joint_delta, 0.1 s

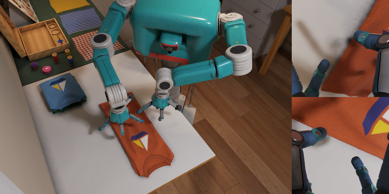R joints 90 18 -68 40 86 -91 10, 605 -89 83, -1 2 -100, 87 49 0, 54, tips 0 -33 123, 92 0 112, 0 34 123, -90 0 114. L joints 100 33 -91 87 -78 72 96, 482 46 77, 3 -5 -100, 91 42 0, 53, tips 0 33 123, 96 0 108, 0 -33 123, -96 0 108. Torso joints 369. Base. Camera 1150 187 982, -62 -19 -76, -30 96 0

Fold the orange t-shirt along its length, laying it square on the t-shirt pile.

R488485503471497516497501t500500500i503500497m500500500r496500496 L487456501436496491485501t500499500i501500500m500501500r500500500 B500500500
